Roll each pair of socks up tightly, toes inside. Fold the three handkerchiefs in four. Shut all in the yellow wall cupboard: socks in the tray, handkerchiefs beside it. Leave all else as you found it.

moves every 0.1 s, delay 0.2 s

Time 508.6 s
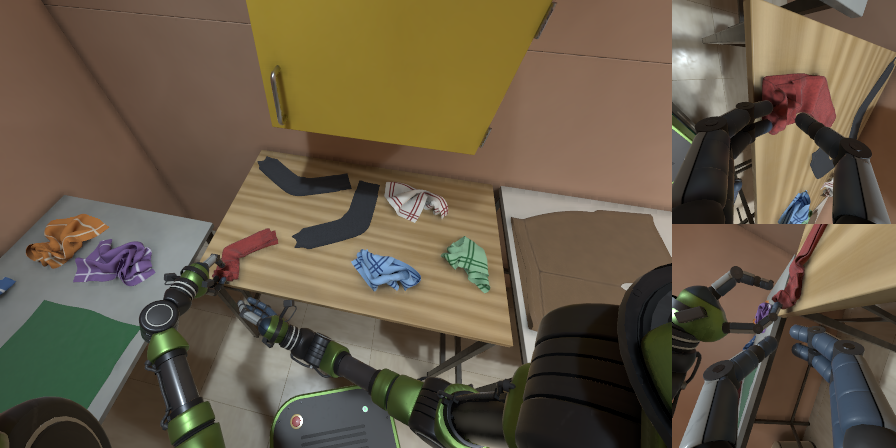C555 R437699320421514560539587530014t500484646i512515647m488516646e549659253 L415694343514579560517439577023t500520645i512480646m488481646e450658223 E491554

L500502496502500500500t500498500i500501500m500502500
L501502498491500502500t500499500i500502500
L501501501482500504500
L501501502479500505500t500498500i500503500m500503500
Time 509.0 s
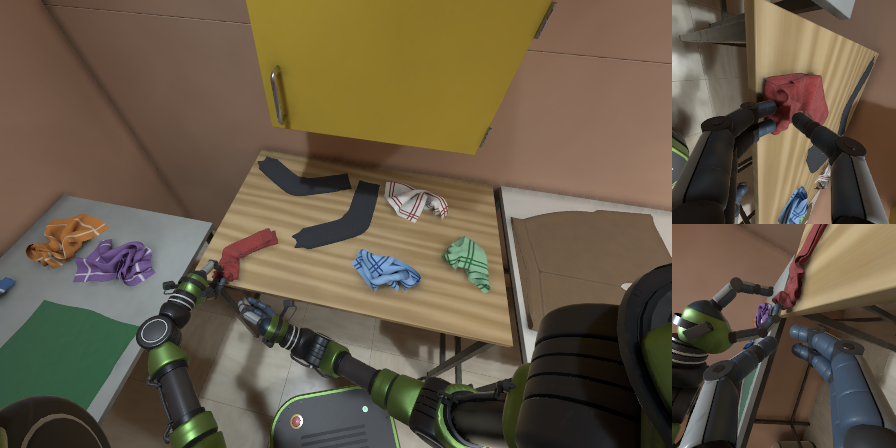C555 R437699320421514560539587530014t500484646i512515647m488516646e549659253 L415695341515573567516432571017t500517645i512483646m488484646e453658221 E491554

L500501502477499505500t500497499i500502500m500502500
L500501502477499505500t500498500i500502500m500502500
L500500502477499505500t500496499i500503499m500502499
L501501502478500505500t500492497i500506498m500505498
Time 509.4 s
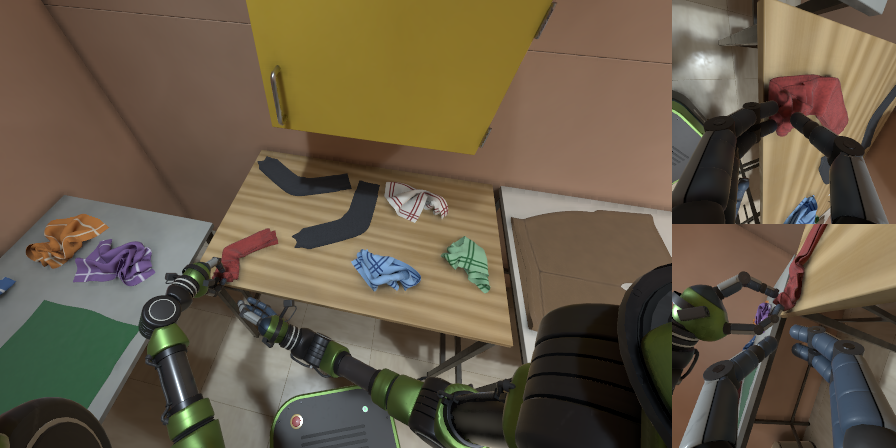C555 R437699320421514560539587530014t500484646i512515647m488516646e549659253 L415696341511587548519451585012t500515645i512486646m488486646e449658224 E491554

L501501501479500505500t500490496i500507497m500507497
L500502501481500505500t500493497i500505498m500505498
L500501501482500504500t500499500i500501500m500501500
L501502501483500504500t500506503i500496502m500496502
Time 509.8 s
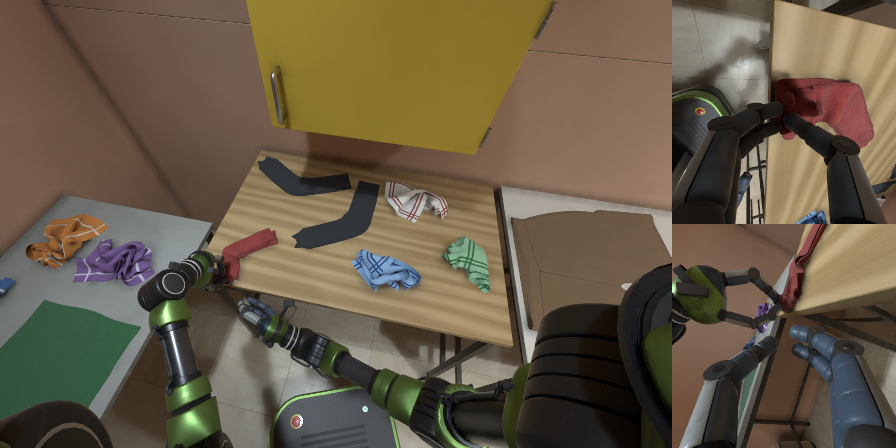C555 R437699320421514560539587530014t500484646i512515647m488516646e549659253 L415697342506597525521475594000t500507642i512491644m488491644e444659232 E491554

L501502501483500504500t500509503i500494502m500494502
L501502501484500504500t500510503i500492502m500492502
L501502502484500503500t500508501
L501502501485500503500
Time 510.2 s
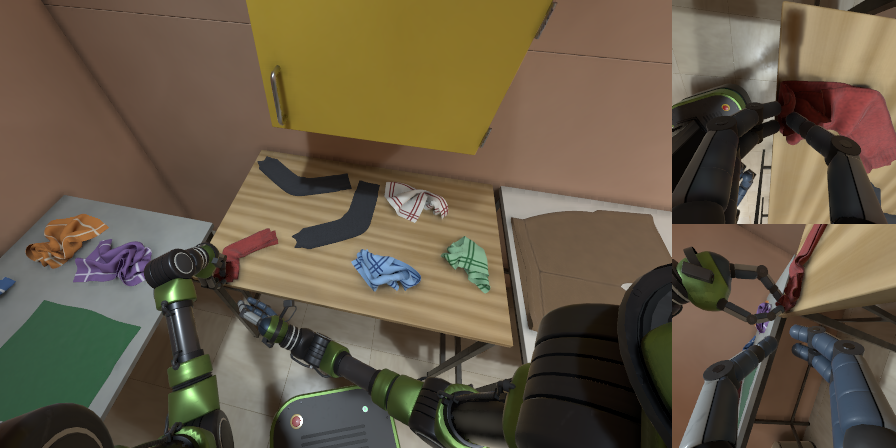C555 R437699320421514560539587530014t500484646i512515647m488516646e549659253 L415698342501600505522495597008t500513645i512488646m488488646e441659241 E491554

L501501501489500502500t500502500
hold
hold
hold
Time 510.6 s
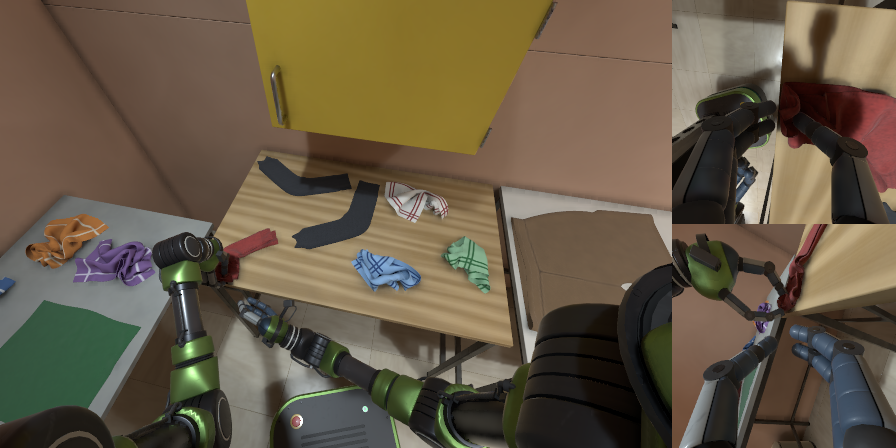C555 R437699320421514560539587530014t500484646i512515647m488516646e549659253 L415699342498599490522511597018t500518645i512483647m488483646e438658249 E491554

hold
L501500499
hold
L501501499
L501502499
L500502499
L500502499
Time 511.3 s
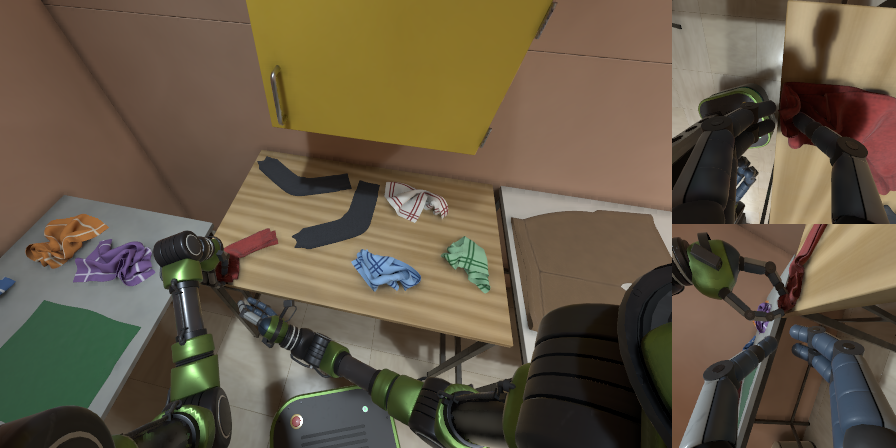C555 R437699320421514560539587530014t500484646i512515647m488516646e549659253 L415699342498599489522511597018t500518645i512483647m488483646e438658250 E491554

L500502498t500501501
L500502496
L500501494
L499501493
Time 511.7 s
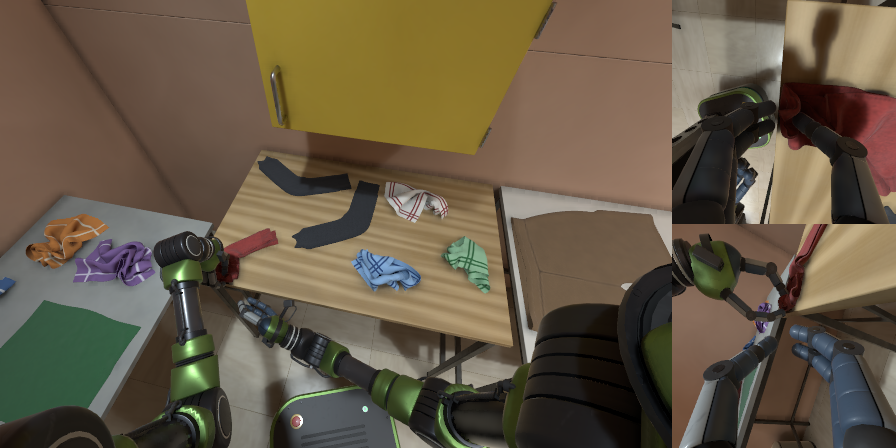C555 R437699320421514560539587530014t500484646i512515647m488516646e549659253 L415700342498599489522511597018t500518645i512483647m488483646e438658250 E491554

L499501492
L499501492
L499501492
L499501492
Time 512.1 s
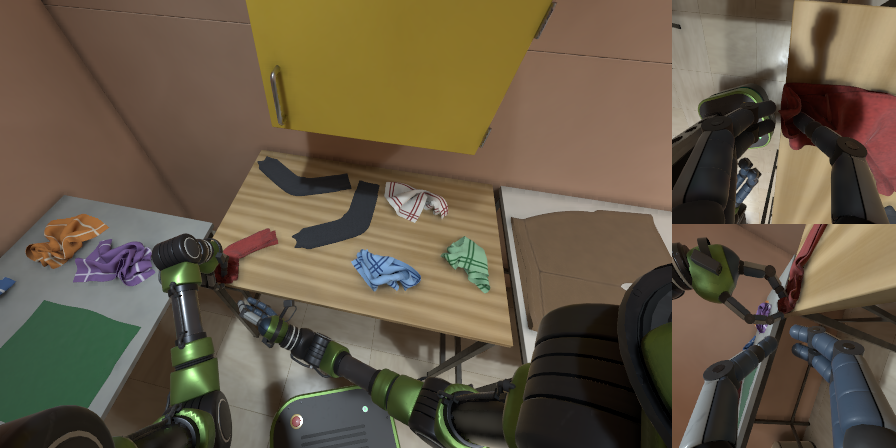C555 R437699320421514560539587530014t500484646i512515647m488516646e549659253 L414699340498599489522511597019t500519646i512483647m488483646e438658249 E491554

L499501492
L498501492
L498501492
L499501492
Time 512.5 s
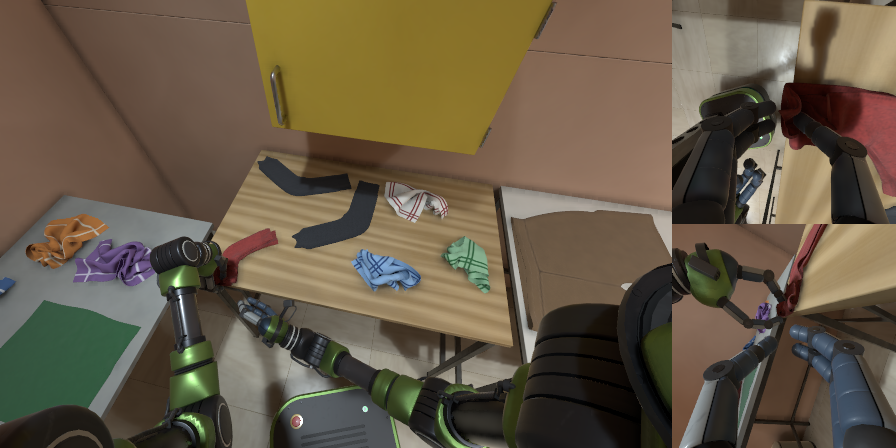C555 R437699320421514560539587530014t500484646i512515647m488516646e549659253 L414699338498599489522511597019t500519646i512483647m488483646e439658247 E491554

L499501494
Lt500500499
L500501497
hold
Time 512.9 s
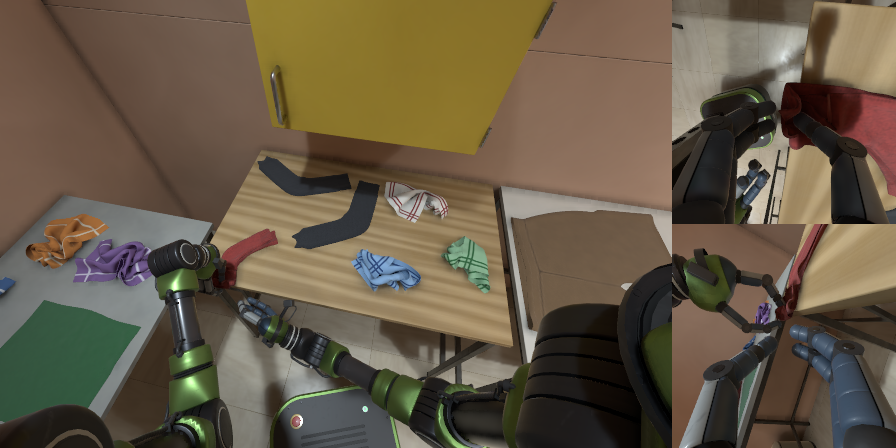C555 R437699320421514560539587530014t500484646i512515647m488516646e549659253 L414699336498599489522511597019t500519646i512483647m488483646e439658245 E491554

hold
Lt500500501
Lt500502501i500498500m500497500
L500500497504500500500t500503501
L500501496508500499500t500506501i500496500m500496500
L499502494512500498500t500506501i500496500m500497500
